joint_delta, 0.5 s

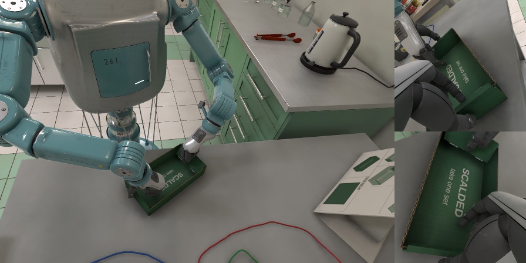R joints 77 26 -85 78 79 -68 -23, 518 -114 30, -10 -35 -93, 27 89 -36, 40, tips 16 10 124, 15 85 125, 6 44 74. L joints 46 28 -44 96 66 -75 -34, 474 89 38, -1 2 -100, -23 97 2, 12, tips 16 -29 124, 16 -68 125, 6 -43 73. Torso joints 307. Base. Camera 824 -227 695, -50 46 -74, 55 82 14

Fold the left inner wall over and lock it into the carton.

R497496496493499498497502t500500500i501504500m500500500 L494506506489524507457488t500492498i500508499m500500496 B500500500
